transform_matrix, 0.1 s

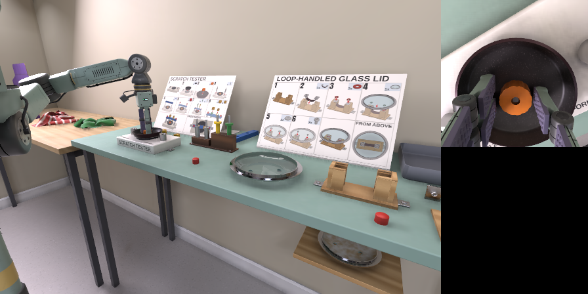R 662 -82 67, 0 0 -100, -69 -72 0, 39. Base. Camera -68 -664 274, 89 33 -31, 34 -94 -2
matrix: 0.720 -0.694 -0.003 0.662 -0.694 -0.720 0.000 -0.082 -0.002 0.003 -1.000 0.067; gripper: 0.039
base: 0.000 0.000 0.000

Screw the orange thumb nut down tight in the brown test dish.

matrix: 0.937 -0.349 -0.004 0.661 -0.349 -0.937 -0.002 -0.082 -0.003 0.004 -1.000 0.067
